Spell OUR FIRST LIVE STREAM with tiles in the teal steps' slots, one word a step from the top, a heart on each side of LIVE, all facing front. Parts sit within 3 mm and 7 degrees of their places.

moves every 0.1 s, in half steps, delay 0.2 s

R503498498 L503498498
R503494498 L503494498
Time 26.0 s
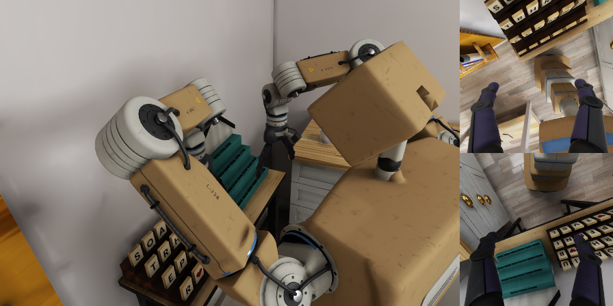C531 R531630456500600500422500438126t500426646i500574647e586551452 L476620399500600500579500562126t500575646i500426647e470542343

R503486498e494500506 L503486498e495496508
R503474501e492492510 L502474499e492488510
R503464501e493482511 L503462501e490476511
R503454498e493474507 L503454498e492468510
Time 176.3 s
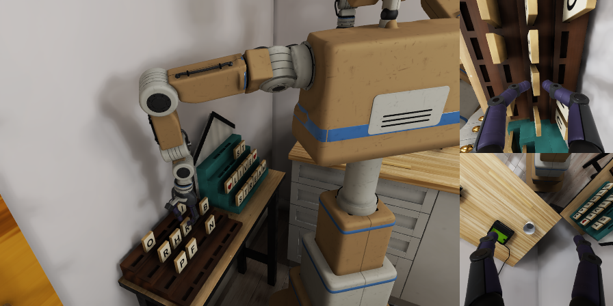C531 R604581551500600500402500481126t500426646i500574647e652508525 L452679449488599506412486546017t500517646i500483647e456555428

Li500505500
Lt500496500i500505500
L502494499t500497498i500505498
L502486499t500493496i500510495
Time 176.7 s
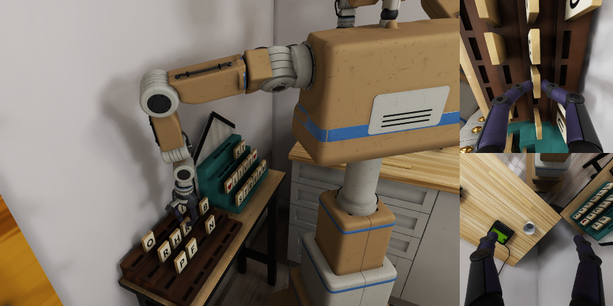C531 R604581551500600500402500481126t500426646i500574647e652508525 L452680449488599506412486546010t500514647i500488647e456556429

L502474499t500490495i500516492
L502456499
L503442501t500490496
L510438512
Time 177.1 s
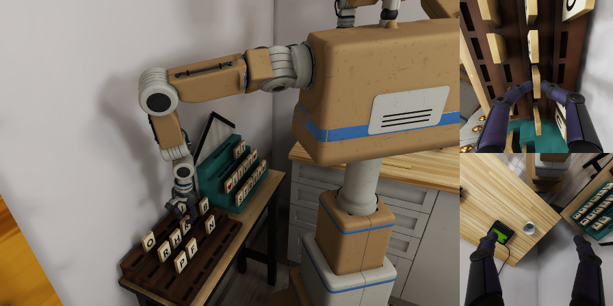C531 R604581551500600500402500481126t500426646i500574647e652508525 L452677449488599506412486546007t500513645i500489646e456555428

L520442528
L528448548
L534454561499500498500
L541458573
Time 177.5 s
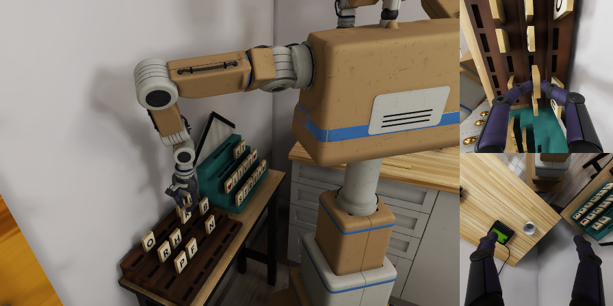C531 R604581551500600500402500481126t500426646i500574647e652508525 L454666453487599507412486546007t500512645i500489646e458548421

L547462582
L553466592
L555472595
L558476600
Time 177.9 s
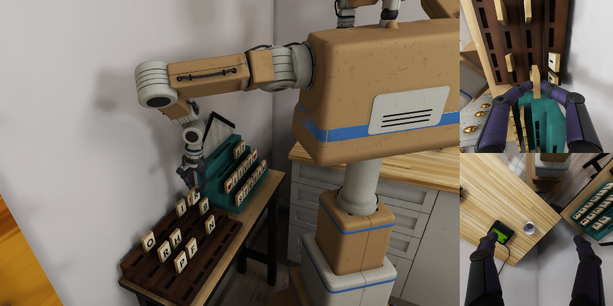C531 R604581551500600500402500481126t500426646i500574647e652508525 L462658469488599506412487546007t500512645i500489646e456550425

L558478600
L557484601499500498500e514528616
L559488602
L557492601
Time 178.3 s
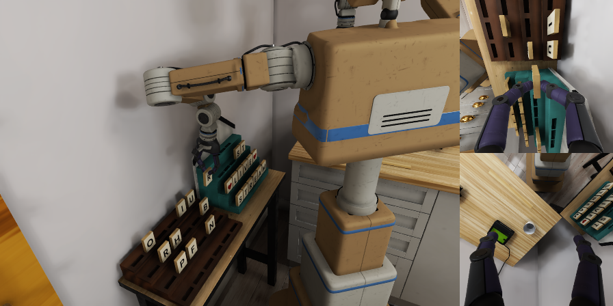C531 R604581551500600500402500481126t500426646i500574647e652508525 L473653490489599506412487546007t500512645i500489646e455557444

L559496598e541512614
L555500591e544500604
L552502586500500500500e550492598
L544508578e553500585
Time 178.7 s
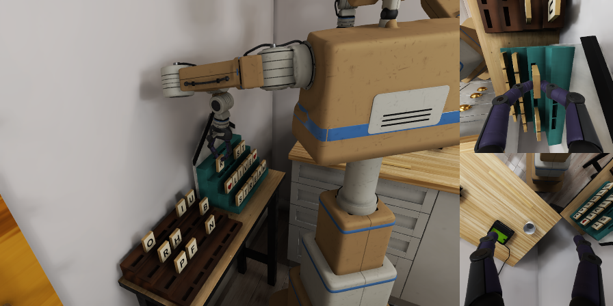C531 R604581551500600500402500481126t500426646i500574647e652508525 L484653511489599506412488546007t500512645i500489646e461561467

L538512568e550506568
L533516552
L526516541
L514510519
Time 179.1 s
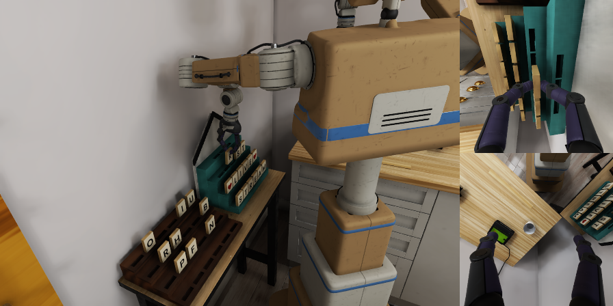C531 R604581551500600500402500481126t500426646i500574647e652508525 L492656527490599505412488546007t500512645i500489646e470561484

L506502506
L503498498
hold
hold
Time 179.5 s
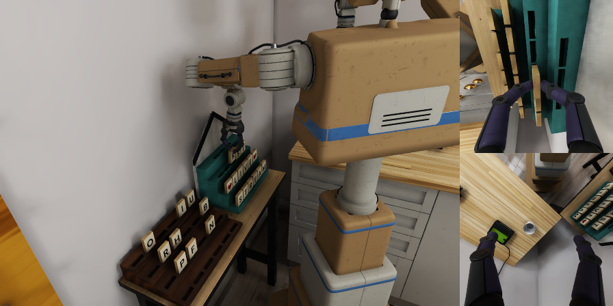C531 R604581551500600500402500481126t500426646i500574647e652508525 L494658532490599505412488546007t500512645i500489646e475563489

hold
L503498498
L503500498498500501500
L503502498
L503504498
L503506498
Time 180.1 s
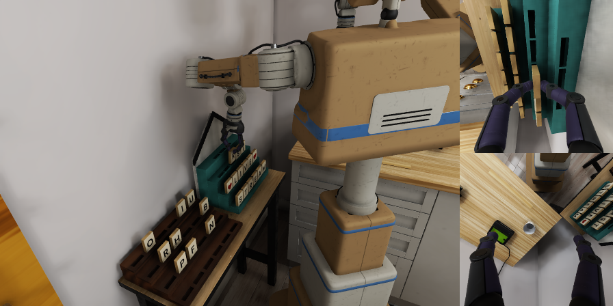C531 R604581551500600500402500481126t500426646i500574647e652508525 L494658532489599505412488546007t500512645i500489646e475563489

L503508498
L501508497
L501508497
L503508498
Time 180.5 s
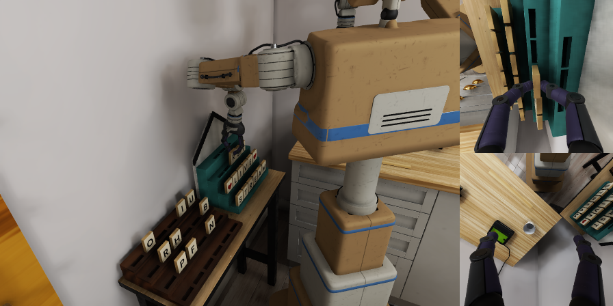C531 R604581551500600500402500481126t500426646i500574647e652508525 L494660532489599505412488546007t500512645i500489646e476564490

L503504498
hold
hold
L503496498t500493497i500512495
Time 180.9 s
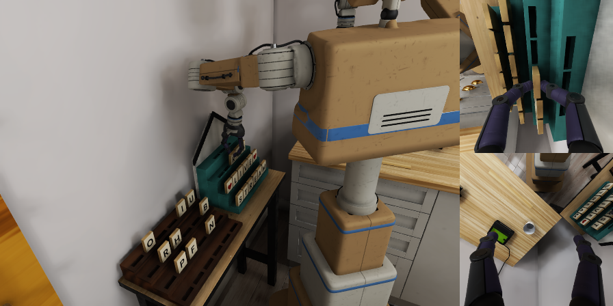C531 R604581551500600500402500481126t500426646i500574647e652508525 L494662532489599505412488546007t500512645i500489646e476565490

L503494498t500498499i500504498
Lt500501500i500499500
Lt500503500i500497500
L503492498t500505500i500495500
L503488498t500506500i500494500
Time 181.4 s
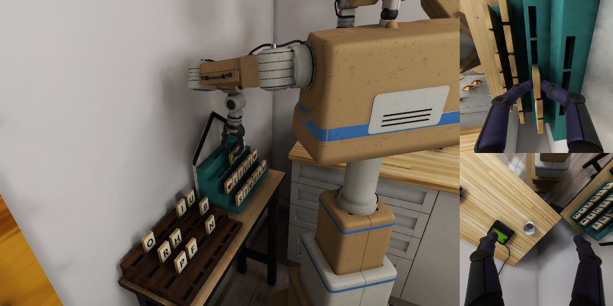C531 R604581551500600500402500481126t500426646i500574647e652508525 L494662532489599505412488546008t500513645i500488646e476565490

L501476497t500503500
L500466496
L493462481
L487468464
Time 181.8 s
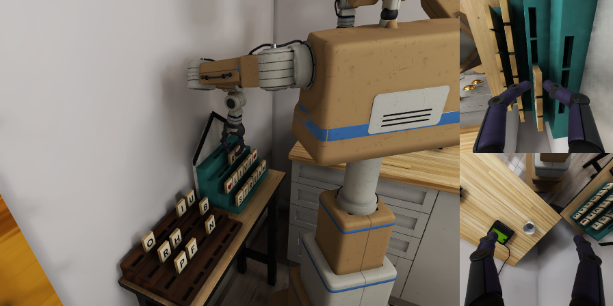C531 R604581551500600500402500481126t500426646i500574647e652508525 L494660532489599505412488546021t500519646i500482647e476564490

L474476448
L466484434
L458490422
L451496415
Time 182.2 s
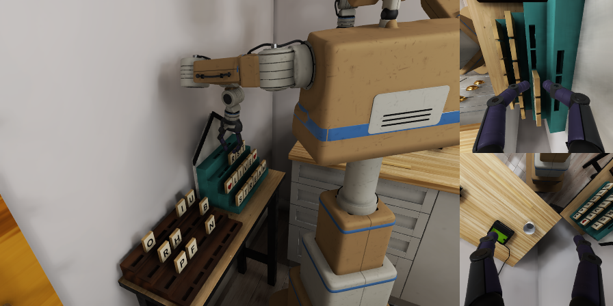C531 R604581551500600500402500481126t500426646i500574647e652508525 L491654526489599505412488546021t500519646i500481647e470561484

L445502409
L439508406501500502500
L434514407
L432518410
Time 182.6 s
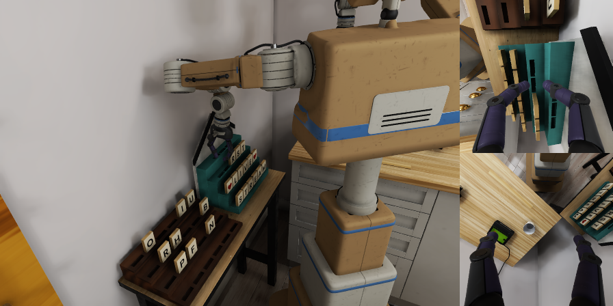C531 R604581551500600500402500481126t500426646i500574647e652508525 L481654509489599505412488546021t500519646i500481647e461559468

L427524414
L425528417
L426530424501500502500
L430530430
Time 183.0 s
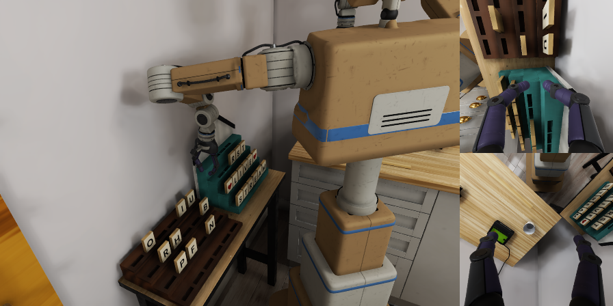C531 R604581551500600500402500481126t500426646i500574647e652508525 L467658491488599506412487546021t500519646i500481647e456557447

L439528441
L445526450
L456522459
L466518469
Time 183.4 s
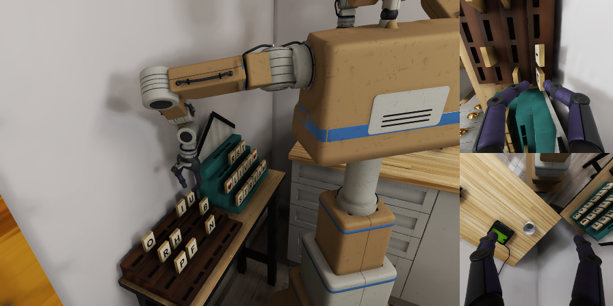C531 R604581551500600500402500481126t500426646i500574647e652508525 L453665476488599506412487546021t500519646i500481647e455555435

L482510483
L496502493
hold
hold
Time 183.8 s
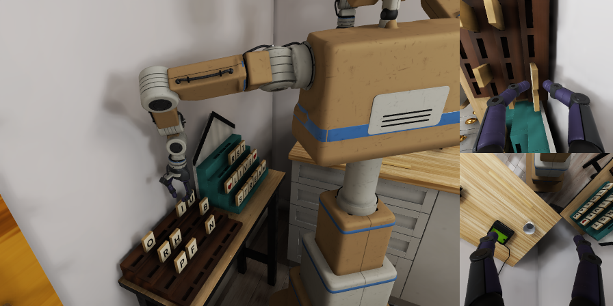C531 R604581551500600500402500481126t500426646i500574647e652508525 L445669470488599506412487546021t500519646i500481647e456555432

L503506498
L503516498
L503524498
L502524499t500496501i500505500
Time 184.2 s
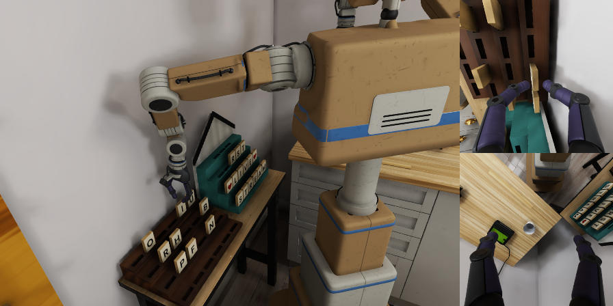C531 R604581551500600500402500481126t500426646i500574647e652508525 L445671470488599506412487546021t500519646i500481647e456555433

L502518499
L503510498t500496500i500505500
Lt500494500i500505500
Lt500494500i500505500
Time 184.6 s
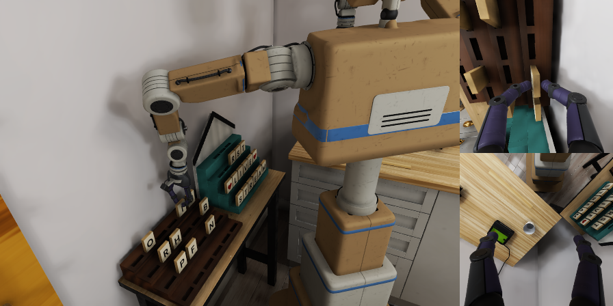C531 R604581551500600500402500481126t500426646i500574647e652508525 L445676470488599506412487546014t500516646i500485647e456558436

Lt500497500i500502500
L502494499t500497498i500507497
L502486499t500493496i500513494
L503474498t500490495i500517492
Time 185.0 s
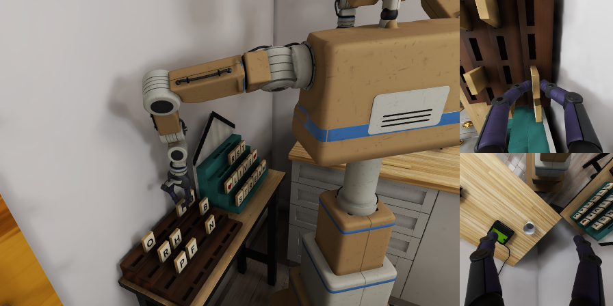C531 R604581551500600500402500481126t500426646i500574647e652508525 L445676470488599506412486546009t500512647i500487647e456558436

L503456498
L504442500t500490496i500516493
L506438494
L509440492
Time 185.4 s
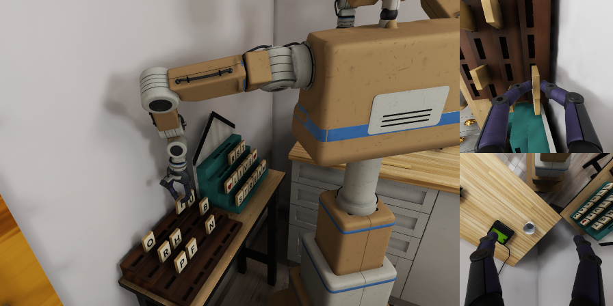C531 R604581551500600500402500481126t500426646i500574647e652508525 L445670470488599506412486546007t500512646i500488646e455556433

L518446496
L528454504
L539462518
L548466531
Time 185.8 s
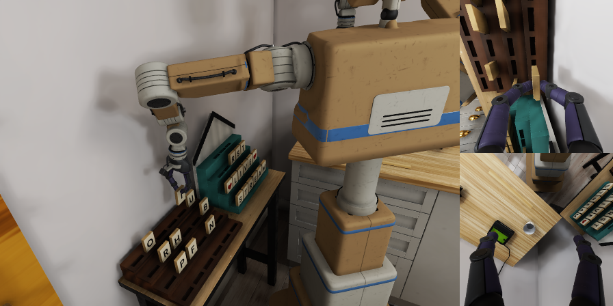C531 R604581551500600500402500481126t500426646i500574647e652508525 L447659469488599506412486546007t500512646i500488646e456551426

L555472543
L560478550
L565484558499500498500
L568488563
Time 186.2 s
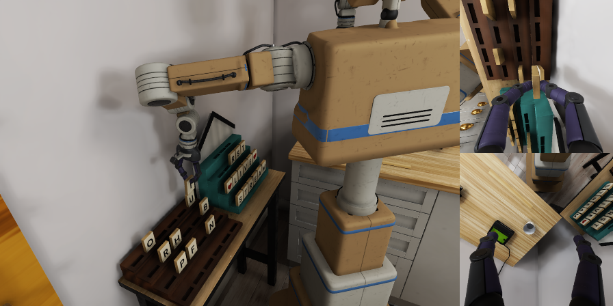C531 R604581551500600500402500481126t500426646i500574647e652508525 L457653476488599506412486546007t500512646i500488646e456551428

L568494571e500520594
L567498573
L561498578500500500500
L561504578499500498500
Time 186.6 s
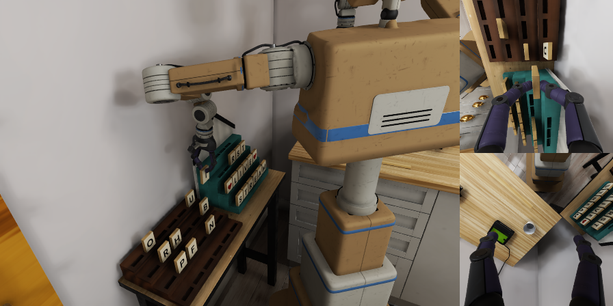C531 R604581551500600500402500481126t500426646i500574647e652508525 L470651490488599506412487546007t500512646i500488646e455555443

L556506578
L553510573
L543512565
L538514557
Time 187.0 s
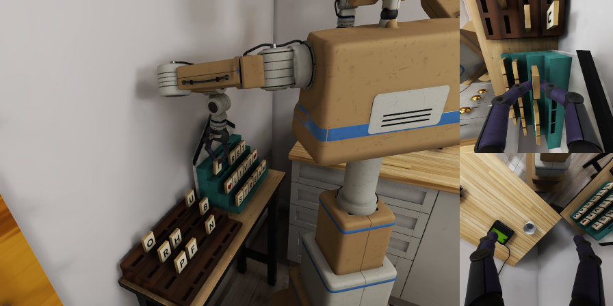C531 R604581551500600500402500481126t500426646i500574647e652508525 L481653507489599505412488546007t500512646i500488646e459559463

L530514547
L525514536
L514510519
hold
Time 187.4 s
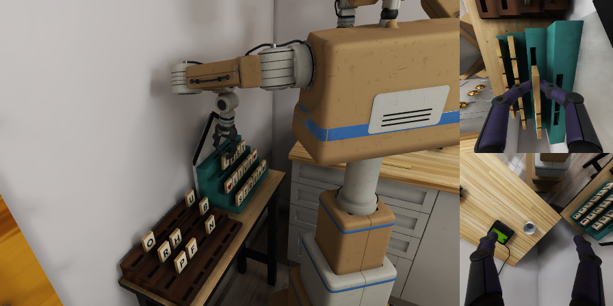C531 R604581551500600500402500481126t500426646i500574647e652508525 L487657519489599505412488546007t500512646i500488646e466563476

hold
hold
L503498498
L503500498
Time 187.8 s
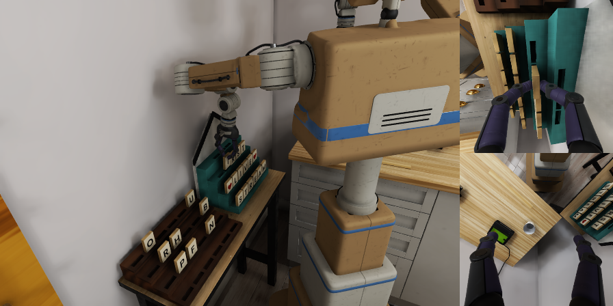C531 R604581551500600500402500481126t500426646i500574647e652508525 L488658520489599505412488546007t500512646i500488646e467564479

L503502498
L501504497e505498508
L501506497
L502508499
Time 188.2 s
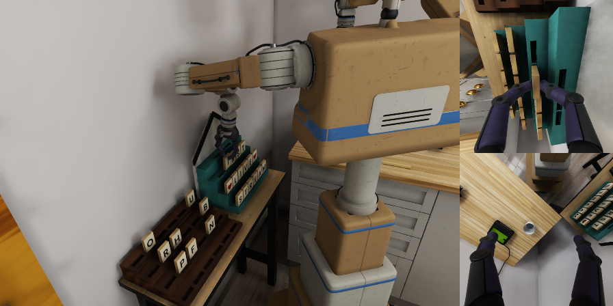C531 R604581551500600500402500481126t500426646i500574647e652508525 L488659520489599505412488546007t500512646i500488646e468564479

L503510498
L502508496
L502508496
hold
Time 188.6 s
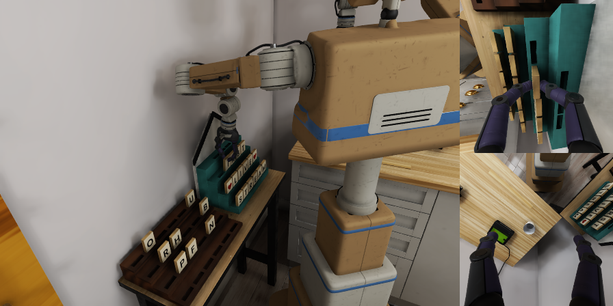C531 R604581551500600500402500481126t500426646i500574647e652508525 L488661520489599505412488546007t500512646i500488646e468565480

hold
hold
Lt500492497i500512495
L502494499t500497499i500504499
Lt500501500i500499500
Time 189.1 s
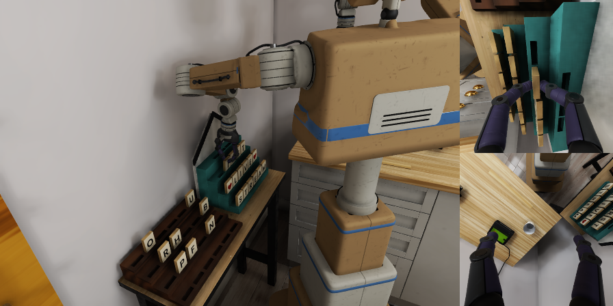C531 R604581551500600500402500481126t500426646i500574647e652508525 L488662520489599506412488546007t500512646i500488646e468565480

Lt500503500i500497500
L503494498t500505500i500495500
L503488498t500507500i500494500
L503476498t500505500i500496500
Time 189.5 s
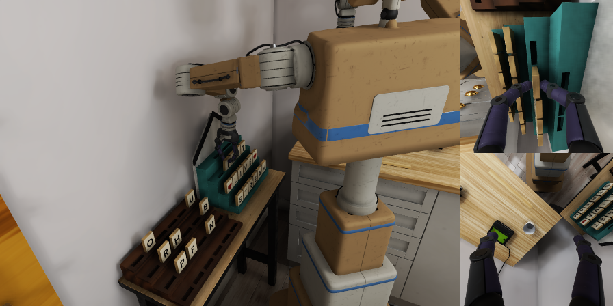C531 R604581551500600500402500481126t500426646i500574647e652508525 L488662520489599505412488546012t500514646i500486647e468565479

L502464496t500502500
L498466482
L493474469
L486484452
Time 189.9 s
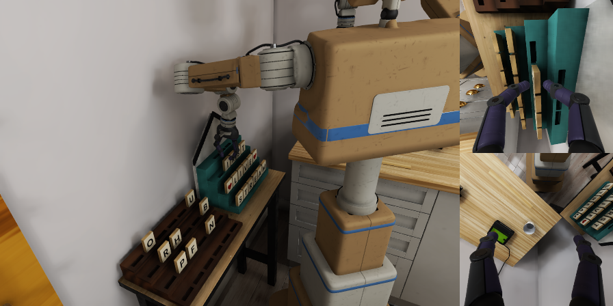C531 R604581551500600500402500481126t500426646i500574647e652508525 L488657520489599506412488546022t500520646i500481647e467563479

L482492438
L478500427
L476506416
L470512408
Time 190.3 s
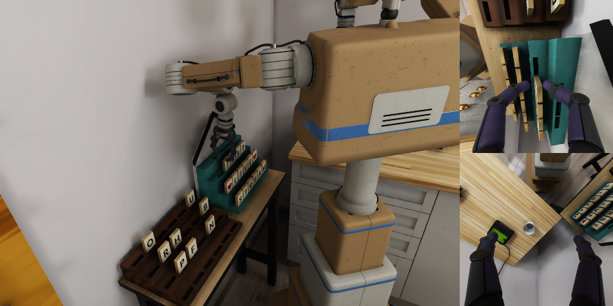C531 R604581551500600500402500481126t500426646i500574647e652508525 L485655510489599506412488546022t500520646i500481647e463561471

L469516401
L467520395
L469522394
L466526389501500502500
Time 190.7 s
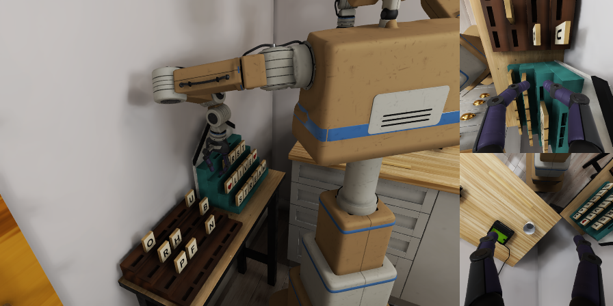C531 R604581551500600500402500481126t500426646i500574647e652508525 L479658491489599506412488546022t500520646i500481647e457560455

L465528388
L465530392
L465530392
L466530394
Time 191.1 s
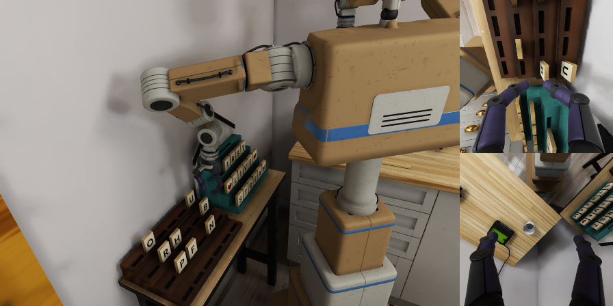C531 R604581551500600500402500481126t500426646i500574647e652508525 L472664469488599506412487546022t500520646i500481647e455556436

L468528400
L469528406
L472526411
L475524423
